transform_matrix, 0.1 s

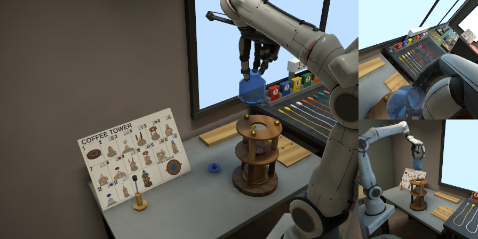R 409 -238 502, 1 0 -100, -3 -100 0, 49, tips 22 30 177, 33 100 178, 9 100 178, -15 61 80, -31 59 72. Base. Camera -84 663 935, 59 -62 -52, -75 -66 -7
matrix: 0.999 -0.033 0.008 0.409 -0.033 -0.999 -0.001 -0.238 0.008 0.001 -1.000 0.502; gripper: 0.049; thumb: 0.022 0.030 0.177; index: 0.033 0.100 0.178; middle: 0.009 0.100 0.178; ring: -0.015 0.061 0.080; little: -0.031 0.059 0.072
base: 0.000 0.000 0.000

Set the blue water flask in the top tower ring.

matrix: 0.989 -0.145 -0.001 0.390 -0.145 -0.989 -0.002 -0.254 -0.001 0.002 -1.000 0.465; gripper: 0.034; thumb: 0.022 0.045 0.174; index: 0.033 0.093 0.177; middle: 0.009 0.092 0.175; little: -0.030 0.059 0.072
